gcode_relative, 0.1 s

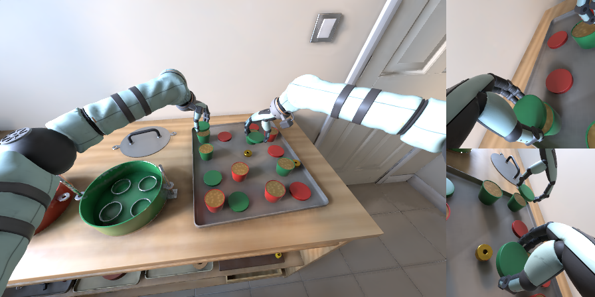R 645 -77 77, -1 0 -100, 54 84 0, 53, tips 13 7 104, 18 72 105, 3 72 105. L 699 124 83, 0 0 -100, -94 35 0, 53, tips 13 -6 105, 18 -71 105, 3 -71 105. Base. Head 4 29. Camera 217 7 417, 72 6 -69, 7 -100 -2

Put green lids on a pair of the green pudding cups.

T1 G91 G1 X9.5 Y1.1 Z5.0 A0.1 B0.0 C-4.2 S38.1
T2 G91 G1 X-0.1 Y0.0 Z-0.3 A0.0 B0.0 C0.0 S37.9
